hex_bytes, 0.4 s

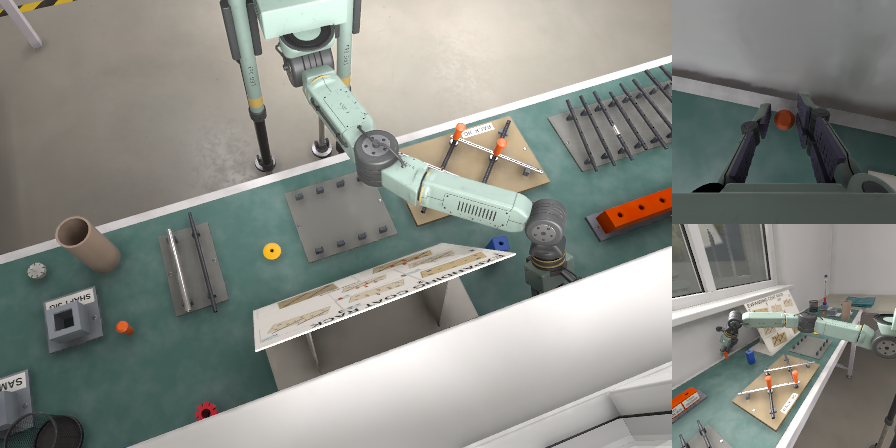R 490 1043 268, 30 82 -49, -85 0 -52, 33. Base. Camera 1094, 2 91 41, 100 -2 0

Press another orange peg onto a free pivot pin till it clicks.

800800800800800800FFF800800800
